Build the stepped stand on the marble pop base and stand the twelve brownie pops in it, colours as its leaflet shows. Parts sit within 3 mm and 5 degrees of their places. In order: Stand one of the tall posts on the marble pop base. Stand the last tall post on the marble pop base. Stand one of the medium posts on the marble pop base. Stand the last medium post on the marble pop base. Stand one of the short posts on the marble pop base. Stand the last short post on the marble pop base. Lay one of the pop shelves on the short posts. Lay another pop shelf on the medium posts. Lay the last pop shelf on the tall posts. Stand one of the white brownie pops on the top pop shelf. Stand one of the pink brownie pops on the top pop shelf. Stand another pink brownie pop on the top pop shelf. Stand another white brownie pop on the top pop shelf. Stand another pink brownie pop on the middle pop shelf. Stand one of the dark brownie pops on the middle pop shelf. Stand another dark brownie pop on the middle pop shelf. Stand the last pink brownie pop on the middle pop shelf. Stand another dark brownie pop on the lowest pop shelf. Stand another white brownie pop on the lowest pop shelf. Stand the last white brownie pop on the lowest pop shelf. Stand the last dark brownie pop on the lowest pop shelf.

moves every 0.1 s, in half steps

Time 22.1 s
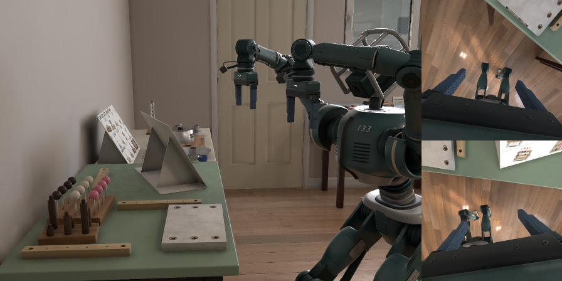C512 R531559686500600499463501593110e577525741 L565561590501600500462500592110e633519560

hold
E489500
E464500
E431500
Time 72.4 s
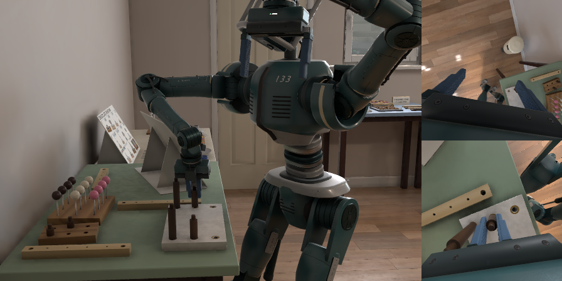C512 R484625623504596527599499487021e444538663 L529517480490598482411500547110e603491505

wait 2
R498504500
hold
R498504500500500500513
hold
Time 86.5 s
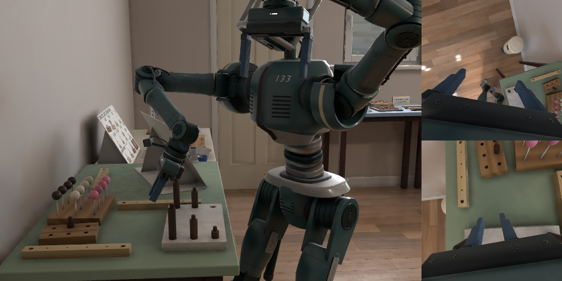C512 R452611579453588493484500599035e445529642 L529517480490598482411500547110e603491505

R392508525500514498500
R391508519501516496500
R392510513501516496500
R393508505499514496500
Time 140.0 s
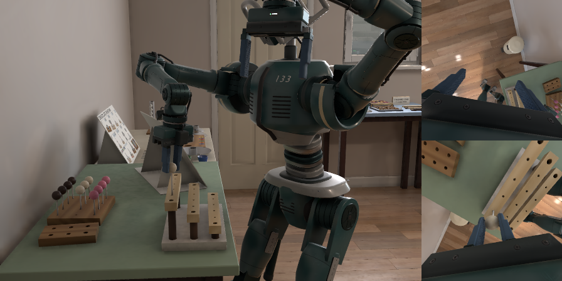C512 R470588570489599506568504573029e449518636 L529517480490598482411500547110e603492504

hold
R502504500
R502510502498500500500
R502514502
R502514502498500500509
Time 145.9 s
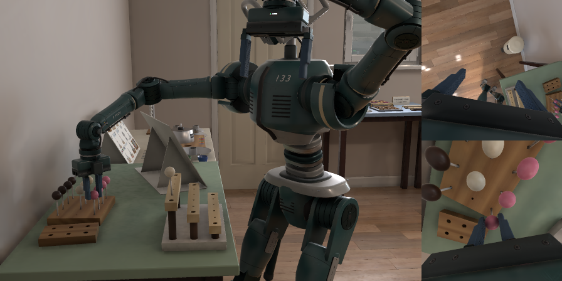C512 R404619605500600500573500568028e444540664 L529517480490598482412500547110e603491504

R500486500
R500478500
R500466500
R502458498
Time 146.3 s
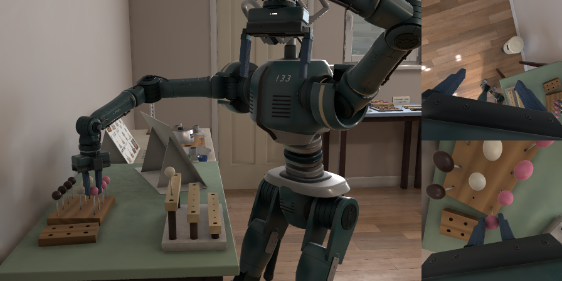C512 R404614605500600500573500568028e444538665 L529517480490598482411500547110e603491504

R522454491
R545452484500498500500
R566450477e504468517
R579452473498496498500e504470515
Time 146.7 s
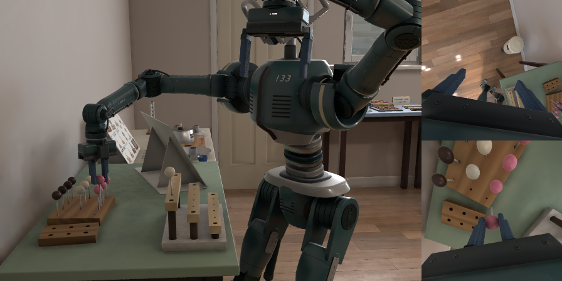C512 R410606603500600500573500568028e445533669 L529517480490598482411500547110e603492504

R587454468e505470511
R589456468498498498500
R591458469498496498500
R591458469498496498500
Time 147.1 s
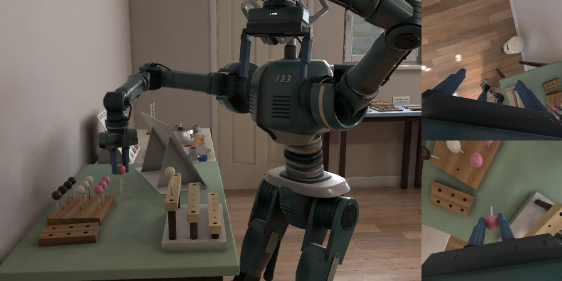C512 R431595596501600499571500570028e445528670 L529517480490598482411500547110e603492504

R591458469498496498500
R594458467
R592460467498496498500
R591462469
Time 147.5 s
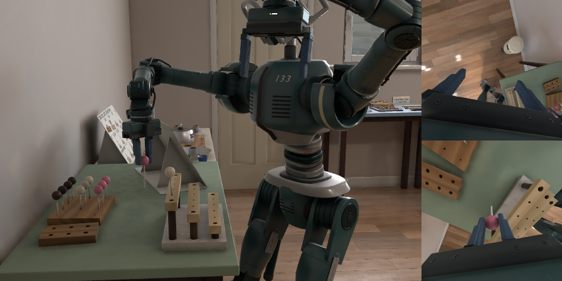C512 R450587590501600498569501572028e445523666 L529517480490598482411500547110e603492504

R589466468499496496500e501476464
R585474472e504474460
R566492477498498498500
R543508484
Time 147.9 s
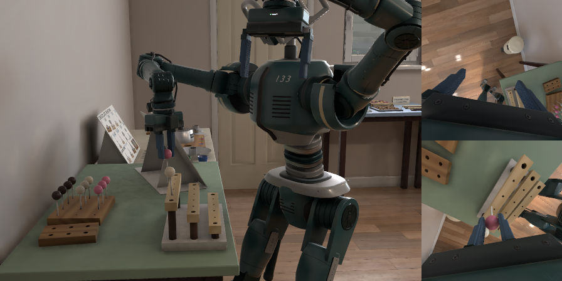C512 R467582584503600497568500573028e446519658 L529517480490598482411500547110e603492504

R521510493
hold
hold
hold
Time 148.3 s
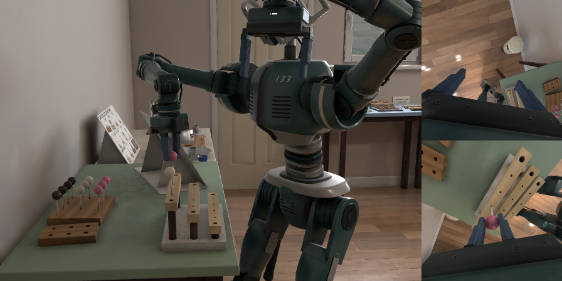C512 R470583584503600497568500573028e446519657 L529517480490598482411500547110e603492504

R501506496500500500496
R503510492500500500509
R503514494
R500516498
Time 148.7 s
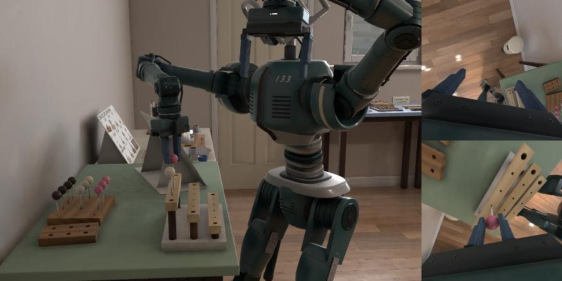C512 R470585583503600497568500573028e446520655 L529517480490598482412500547110e603492504

R498516502500500500509
R500514502500500500509
hold
R500502500500500500509
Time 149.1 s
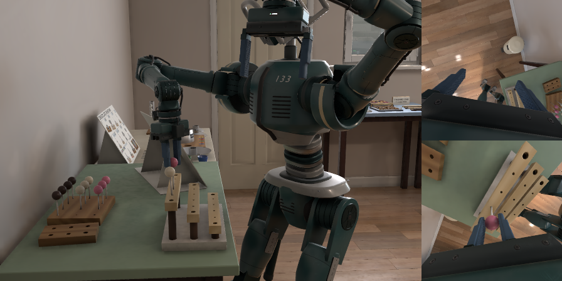C512 R470587583503600497568500573029e445521655 L529517480490598482411500547110e603492504

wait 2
R500504500
R502510502
R502514502498500500500
R502514502498500500509
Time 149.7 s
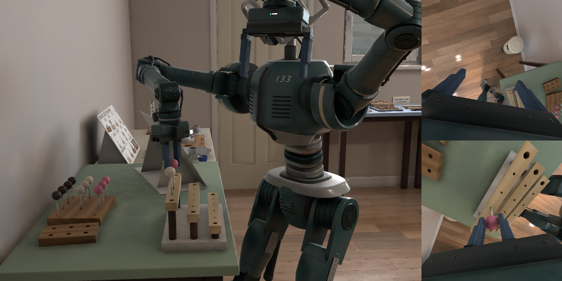C512 R471589583503600497568500573029e445522656 L529517480490598482411500547110e603492504

R502514502
R502514502
R500508500500500500509
R500504500500500500509
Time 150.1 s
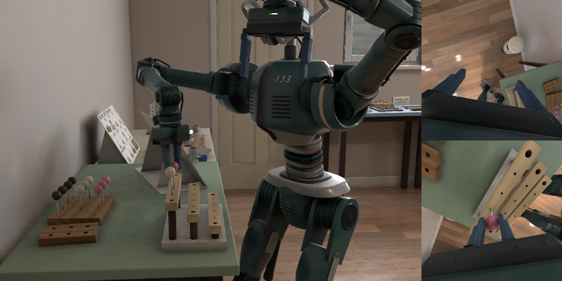C512 R471591583503600496568501573029e445523656 L529517480490598482411500547110e603492504

hold
R500504500500500500512
hold
hold
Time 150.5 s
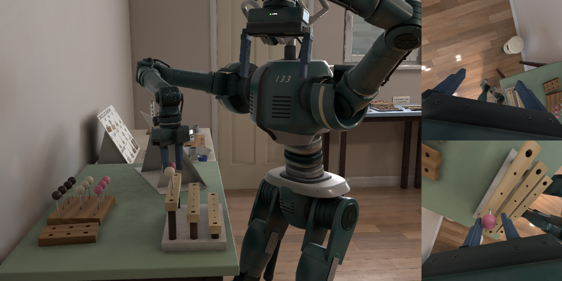C512 R471592583503600496568501573041e445524656 L529517480490598482411500547110e603492504

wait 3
R500498500
R500492500
R500480500
R498456500
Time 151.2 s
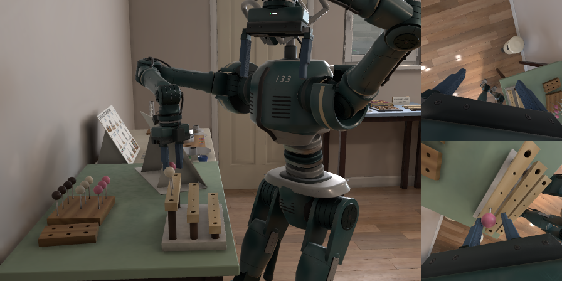C512 R471590583503600496568501573041e445523656 L529517480490598482411500547110e603492504

R493432503
R482414510e509462520
R469412518502500500500e510462528
R445434529502502500500e508478540
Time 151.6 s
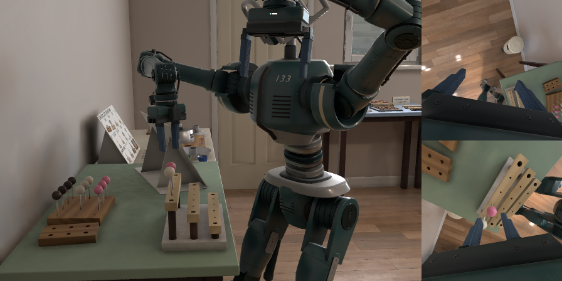C512 R467573585503600496568501573041e447516660 L529517480490598482412500547110e603492504

R426464540502502500500
R412504548502504500500
R412534548502504502500
R415554546
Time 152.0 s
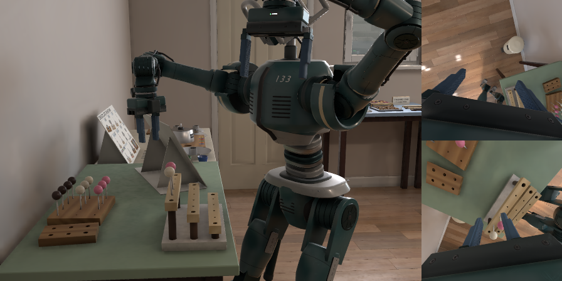C512 R450572594502600497570500572041e447519671 L529517480490598482412500547110e603492504

R419558545504502503500
R419560545504504503500
R419560545e502524527
R417560545502502502500e503520523
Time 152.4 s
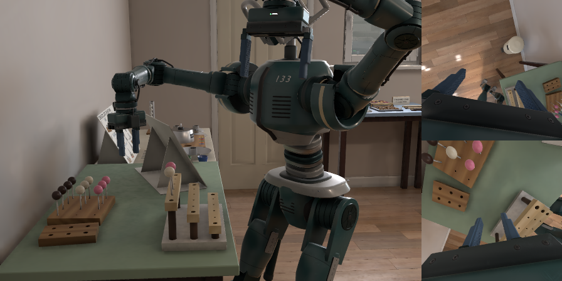C512 R433584603502600498571500570041e447525678 L529517480490598482412500547110e603492504

R419560545502502502500
R421560543502504502500
R421560543
R425560542502502502500
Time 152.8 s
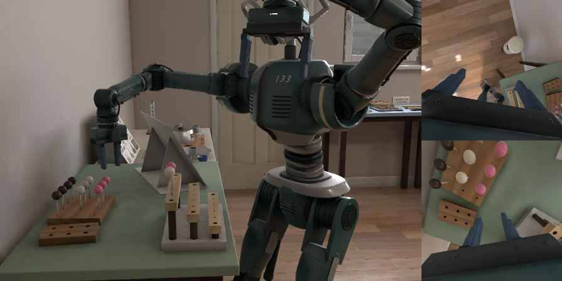C512 R416597611501600499572500569041e447530680 L529517480490598482412500547110e603492504

R432556539502502502500
R445552531
R463542519
R483522508
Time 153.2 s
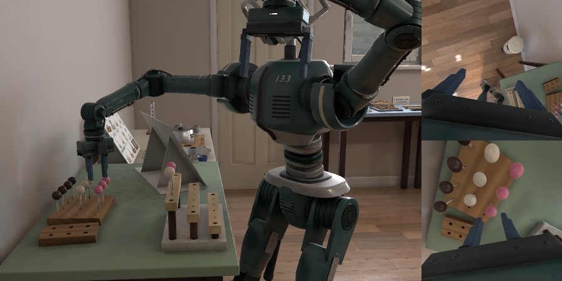C512 R405607617500600500573500568041e446535678 L529517480490598482411500547110e603492504

R496506501
hold
R502500500500502500500
hold
